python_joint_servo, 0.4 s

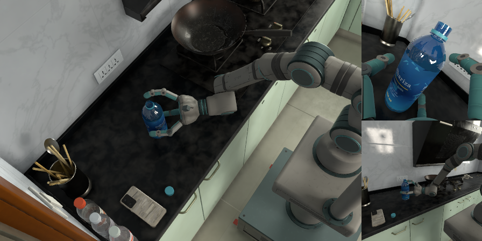R joints 0 0 79 64 131 60 -62, 661 232 901, 75 66 -6, 66 -75 -1, 146, tips 0 -82 179, 72 41 179, -72 42 178. Camera 59 656 2047, 37 -35 -86, -80 -60 -10
arm.servo_j([-0.005, -0.001, 1.374, 1.121, 2.286, 1.044, -1.090])
arm.gripper.move(0.146)
arm.move_thumb(0.000, -0.082, 0.179)
arm.move_index(0.072, 0.041, 0.179)
arm.move_middle(-0.072, 0.042, 0.178)

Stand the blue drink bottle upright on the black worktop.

arm.servo_j([0.071, -0.159, 1.391, 1.288, 2.220, 1.096, -1.081])
arm.move_index(0.071, 0.041, 0.179)
arm.move_middle(-0.071, 0.042, 0.178)
